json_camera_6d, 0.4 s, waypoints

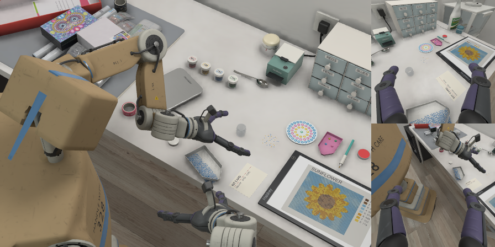R 15 188 1389, -39 -13 91, 90 -26 35, 126, tips 0 -74 146, 0 74 147. L 145 26 1738, 85 8 52, 33 69 -65, 126, tips 0 82 141, 0 -82 142. Camera 1501, 1 -64 -77
{"right": {"position": [0.015, 0.188, 1.389], "rotation": [-0.190, -0.958, -0.215, 0.902, -0.257, 0.346], "gripper": 0.126, "thumb": [0.000, -0.074, 0.146], "index": [0.000, 0.074, 0.147]}, "left": {"position": [0.145, 0.026, 1.738], "rotation": [0.408, -0.723, -0.557, 0.327, 0.686, -0.650], "gripper": 0.126, "thumb": [0.000, 0.082, 0.141], "index": [0.000, -0.082, 0.142]}}

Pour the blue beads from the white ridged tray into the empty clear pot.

{"right": {"position": [0.014, 0.188, 1.388], "rotation": [-0.191, -0.958, -0.215, 0.903, -0.257, 0.345], "gripper": 0.126, "thumb": [0.000, -0.074, 0.146], "index": [0.000, 0.074, 0.147]}, "left": {"position": [0.074, 0.079, 1.770], "rotation": [0.539, -0.753, -0.377, 0.519, 0.650, -0.555], "gripper": 0.126, "thumb": [0.000, 0.082, 0.141], "index": [0.000, -0.082, 0.142]}}
